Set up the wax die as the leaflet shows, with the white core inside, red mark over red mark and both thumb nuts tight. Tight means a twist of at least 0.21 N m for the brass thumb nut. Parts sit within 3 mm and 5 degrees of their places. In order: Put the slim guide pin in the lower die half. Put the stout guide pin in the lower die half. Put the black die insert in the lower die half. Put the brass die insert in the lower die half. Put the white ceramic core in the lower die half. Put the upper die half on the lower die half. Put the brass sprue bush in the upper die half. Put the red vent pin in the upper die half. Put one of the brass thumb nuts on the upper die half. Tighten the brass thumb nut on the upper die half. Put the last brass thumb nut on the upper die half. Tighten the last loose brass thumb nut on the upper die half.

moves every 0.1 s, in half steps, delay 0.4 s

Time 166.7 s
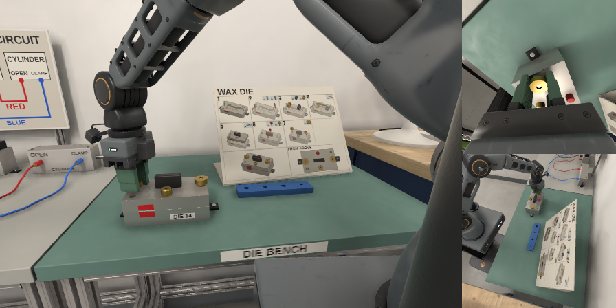C518 R449556360501600500526500597027e512465319

R502500500500492500500
R502500500500456500500
R500500500500418500500
R500500500500398500500
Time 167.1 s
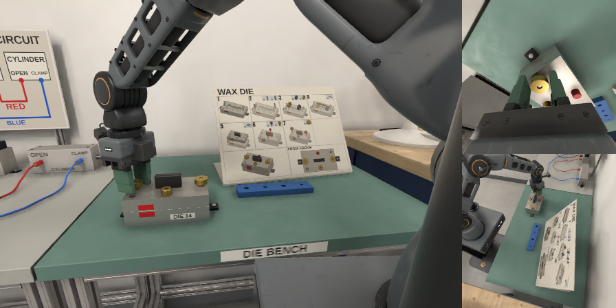C518 R449555360501600500536500593036e512465318

R500500500500392500500
R500500500500392500500
R500500500500392500500
R500500500498392500500
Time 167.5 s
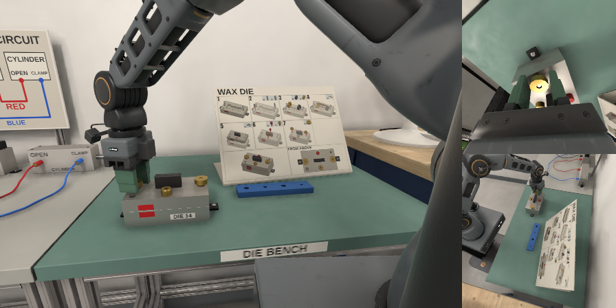C518 R449555360501600500497500600036e512465318

R500500500498394500500
R500500500500394500500
R500500500500392500500
R500500500500392500500
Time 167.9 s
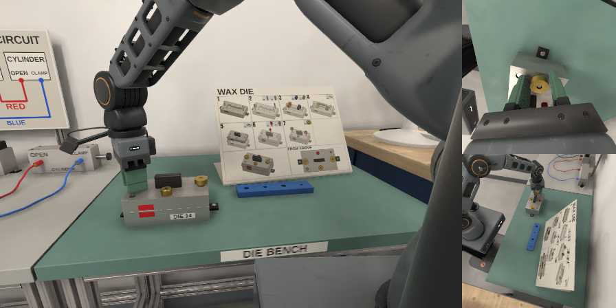C518 R449556360501600500427501568036e512465318

R500500500500392500500
R502500500500392500500
R500498500500394500500
R500500500500394500500
